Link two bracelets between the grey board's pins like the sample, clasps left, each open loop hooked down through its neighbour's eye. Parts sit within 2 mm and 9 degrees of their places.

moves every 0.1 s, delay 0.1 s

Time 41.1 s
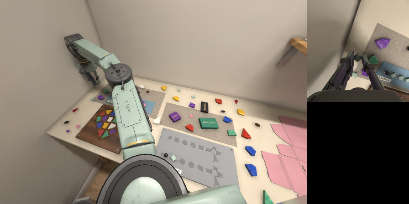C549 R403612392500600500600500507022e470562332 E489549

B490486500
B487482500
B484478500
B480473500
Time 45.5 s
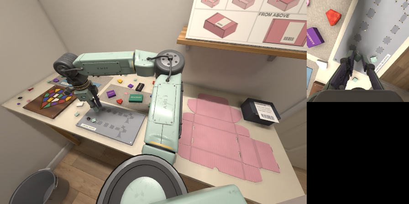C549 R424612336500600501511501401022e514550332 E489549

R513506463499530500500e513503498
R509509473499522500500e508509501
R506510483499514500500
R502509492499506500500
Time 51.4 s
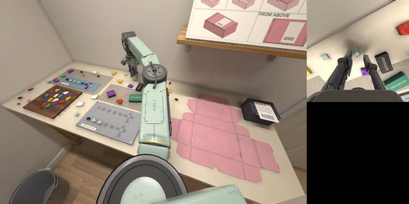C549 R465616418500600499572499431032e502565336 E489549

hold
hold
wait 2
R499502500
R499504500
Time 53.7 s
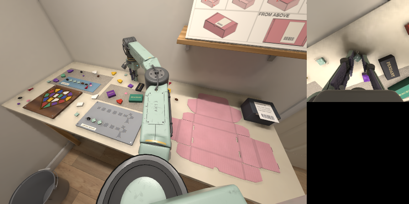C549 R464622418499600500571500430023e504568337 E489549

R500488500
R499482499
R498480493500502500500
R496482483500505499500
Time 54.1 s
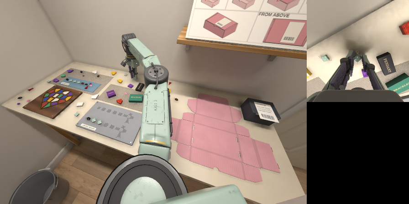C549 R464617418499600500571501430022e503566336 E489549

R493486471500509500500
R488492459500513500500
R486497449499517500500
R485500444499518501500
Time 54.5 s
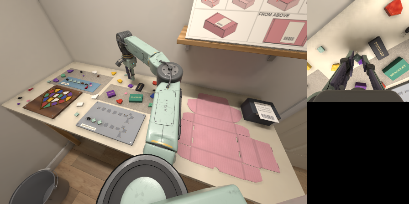C549 R461612404500600502560501420022e515562334 E489549

R485500443499518501500
R484500442498518501500
R483501442498519500500
R484501443499519500500
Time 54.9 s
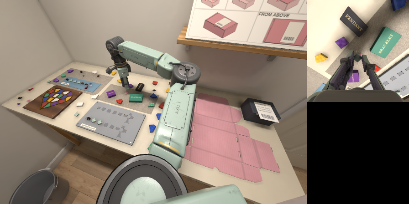C549 R455612381500600501538501407022e529559330 E489549

R484500443499519500500
R484500443499518501500
R484500443499518501500e504496497
R484500443499518501500e501494498
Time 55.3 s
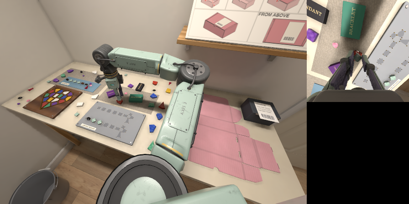C549 R449612357500600501512501401022e534556327 E489549

R484500443498519500500
R484500442498519500500
R485502446499517500500
R486505450499516501500
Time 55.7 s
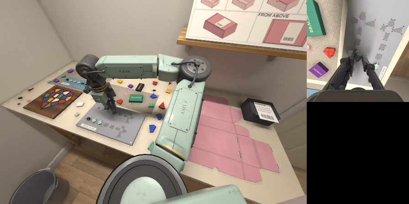C549 R443612333500600501486501401022e533552326 E489549

R489508463499512501500
R492510475499508501500
R495509486499504500500
R497508494500502500500
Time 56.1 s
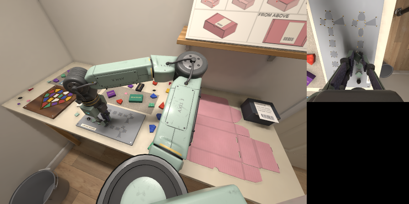C549 R439616319500600500471500404022e529549327 E489549

R499505499
hold
hold
R500500501
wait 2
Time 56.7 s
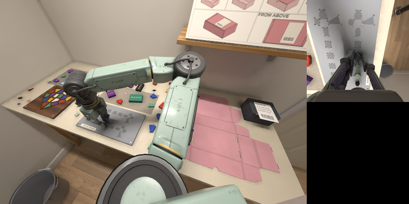C549 R439618319500600500470500405022e528549328 E489549

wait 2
R500501499499501500500
R499502499499503500500
R499503500
R500504500
R500504500
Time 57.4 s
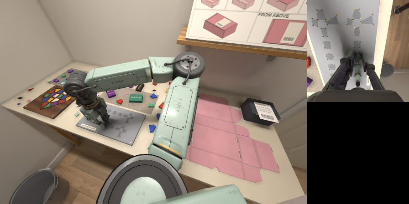C549 R438618318500600500467500405022e528550328 E489549

R500503500
R500502500
hold
hold
R500501500500500500510
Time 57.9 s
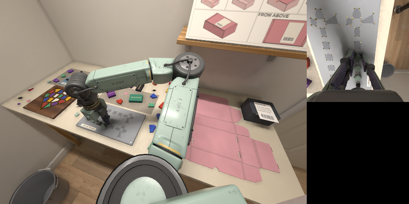C549 R438619319500600500467500405022e528550328 E489549

R500501500500500500509
hold
hold
hold
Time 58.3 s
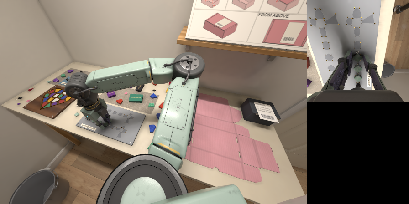C549 R438620318500600500467500405032e528550328 E489549

hold
R500497500
R500493500
R501489500
R503486501
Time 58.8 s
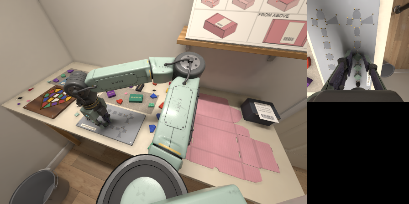C549 R438618318500600500467500405032e528550328 E489549

R512486506
R523489511
R537493518
R548497523
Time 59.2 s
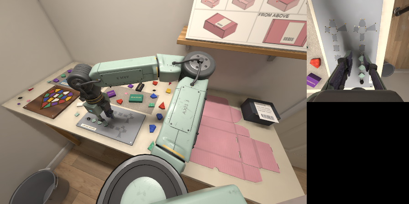C549 R445613322500600500467500405032e534548325 E489549

R555500526
R558501528
R558501528
R558500528
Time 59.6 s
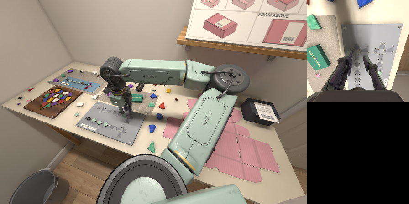C549 R468612333499600500467499405032e554552314 E489549

R559500528
R559500528e528513470
R558503528
R559506529
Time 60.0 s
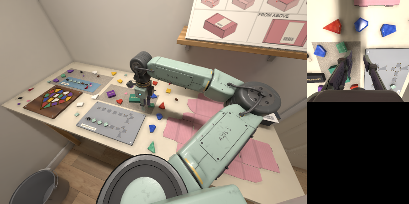C549 R492612345499600500468499405032e569557300 E489549

R558509528
R558510528
R557506528
R557503528500502499500
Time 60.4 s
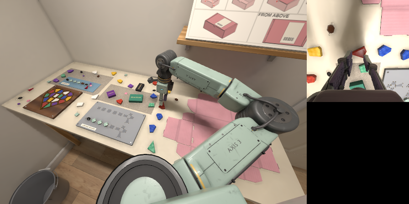C549 R516616357499600499468499405032e576563291 E489549

R551500525501507499500
R540500520501514499500
R526500513501521499500
R515500508500524499500
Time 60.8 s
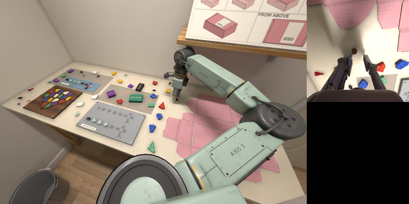C549 R535616366499600500455499411032e578564287 E489549

R506499504500521499500
R500499502501514499500
R499502500501507500500
R500504500
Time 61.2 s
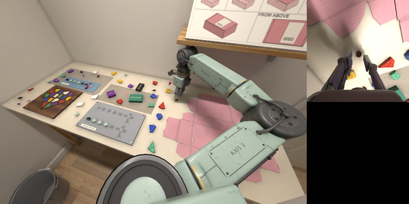C549 R538616368500600500434500425032e578562287 E489549

R500504500
hold
hold
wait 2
R499502499500500500496
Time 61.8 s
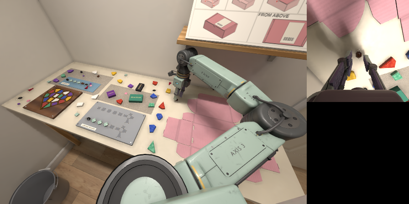C549 R538617368500600500433500426032e578563287 E489549

R499504499
R499507499500500499500
R499509499
R499509499
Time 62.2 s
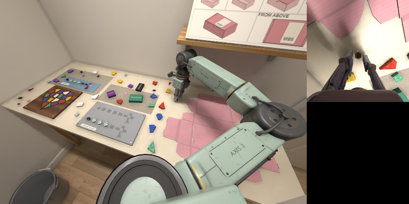C549 R537619367500600500433500426028e578564287 E489549

R500508500
R500506500
hold
hold
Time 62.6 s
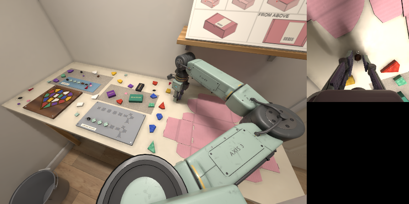C549 R537622367501600500433501426028e578565287 E489549

hold
R500500500500500500487
hold
hold
hold
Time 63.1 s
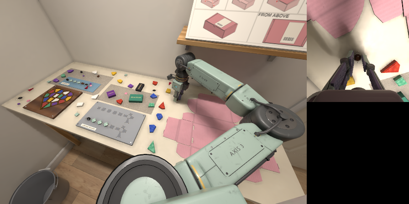C549 R537622367501600500433501426019e579565287 E489549

hold
hold
R500498500
R500494500
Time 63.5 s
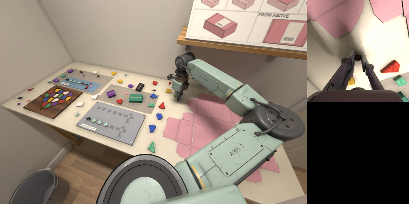C549 R537622367501600500433501426018e579565287 E489549

R500489500
R499483499
R494484497500499500500
R485491492499498500500
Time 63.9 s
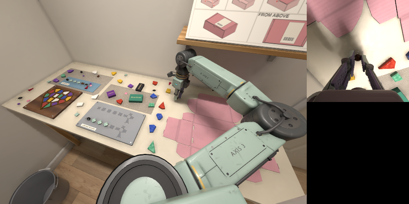C549 R537617367501600501433501426018e578563286 E489549

R473499485499496500500
R462501479500495500500e499501502
R454498475500494500500e498500504
R449493472500493501500
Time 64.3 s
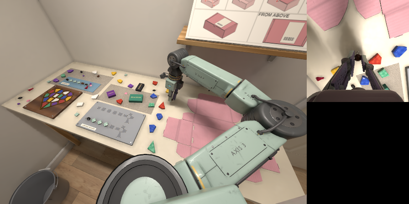C549 R525616360501600501438501422018e578561287 E489549

R448491472499493501500
R448491471499493501500
R447494471499493501500
R449497472500493500500
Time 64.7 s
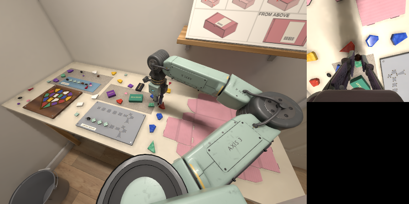C549 R503612348501600500446501416018e575558291 E489549

R448499471500493500500
R447500472500493501500
R447500472499493501500
R448500472499493501500
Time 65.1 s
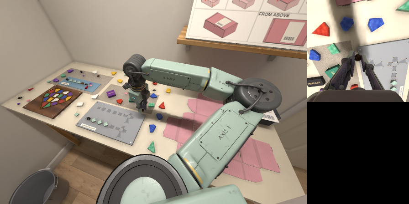C549 R482612336501600501454501411018e567555301 E489549

R448500472499493501500
R447500471500493501500
R451502473500493501500
R456505475500494501500
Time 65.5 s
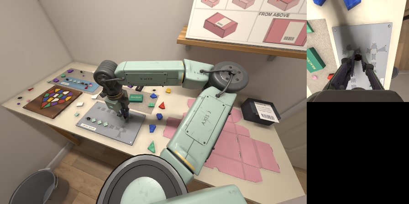C549 R460612324500600500464501407018e553551314 E489549

R466508481499496501500
R476509487500497501500e475505516
R488509494e488506509
R495508498500499500500
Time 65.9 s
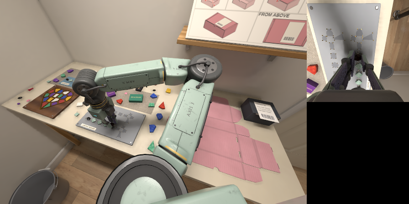C549 R448615316500600500469500405018e539550323 E489549

R499505500
hold
hold
hold
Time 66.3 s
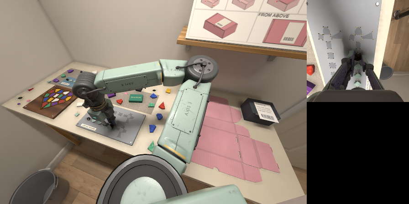C549 R447617316500600500470500405018e537551324 E489549

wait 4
R500501500
R499502500
R499504500
R499505500500501501500
R500504500
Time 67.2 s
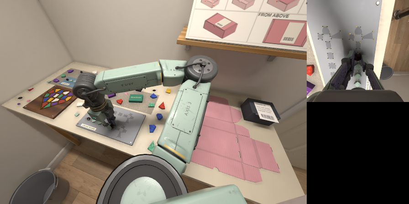C549 R447618316500600500470500405018e537551324 E489549

R501503500500500500500
hold
R500501500
hold
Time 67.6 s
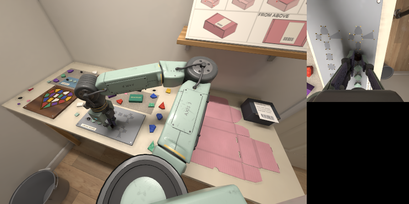C549 R447619316500600500469500405018e537552325 E489549

hold
R500501500500500500510
R500501500500500500506
hold
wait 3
